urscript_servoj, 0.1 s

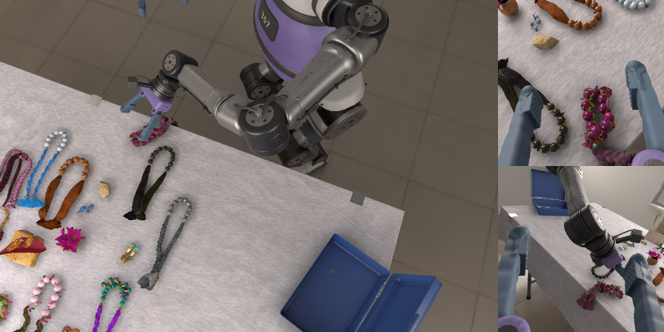R joints 28 23 -14 115 -78 71 -41, 435 -64 1017, 3 100 -7, 100 -3 0, 100. L joints 88 27 -107 100 -150 75 101, 620 135 849, 78 15 -60, 18 -98 0, 90. Torso joints 151. Camera 532 736 1825, -14 -34 -93, -92 39 0
servoj([0.4861, 0.3953, -0.2412, 2.0035, -1.3629, 1.2338, -0.7243]) # right
rq_move(0) # right
servoj([1.5409, 0.4690, -1.8709, 1.7432, -2.6167, 1.3148, 1.7595]) # left
rq_move(27) # left
set_torso([0.151])

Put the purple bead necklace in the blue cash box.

servoj([1.5262, 0.5152, -1.8936, 1.7870, -2.6720, 1.2144, 1.7174]) # left
rq_move(0) # left
